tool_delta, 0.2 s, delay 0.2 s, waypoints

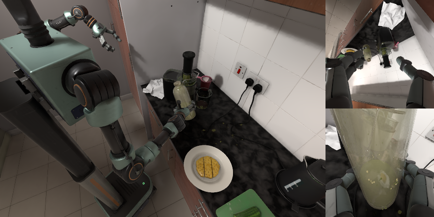R 117 719 695, 31 35 89, 91 -38 -16, 82, tips 0 -52 145, 12 47 147, -12 47 147. L -310 421 949, 66 74 -9, 33 -18 93, 76, tips 0 47 145, 12 -46 147, -12 -46 147. Camera 1770, -3 73 68, 100 4 0

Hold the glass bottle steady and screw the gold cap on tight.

R523460507534498488486t500534496i500474497m500474497 L501500499501500397501t500500500i500499500m500499500
